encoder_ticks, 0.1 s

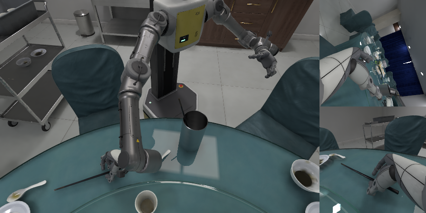R joints 67 64 -90 25 -113 100 -12, 523 -792 769, -3 -64 -77, -100 3 2, 10, tips 17 32 122, 18 70 123, 7 47 80, -11 44 71. L joints 26 47 -23 114 -103 24 -91, 578 60 961, 6 -99 16, -97 -1 26, 104, tips 9 10 133, 25 -112 135, 7 -113 135, -11 -113 131. Torso joints 555. Camera 844 -750 1451, -53 38 -76, 59 81 -1
2812,2777,1028,2330,758,3181,1914,10,17,32,122,18,70,123,7,47,80,-11,44,71,2346,2577,1790,3344,878,2319,1015,104,9,10,133,25,-112,135,7,-113,135,-11,-113,131,555

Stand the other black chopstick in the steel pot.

2807,2772,1029,2324,759,3176,1915,9,17,33,123,18,69,124,6,47,80,-11,44,71,2346,2577,1790,3344,878,2319,1015,104,9,10,133,25,-112,135,7,-113,135,-11,-113,131,555
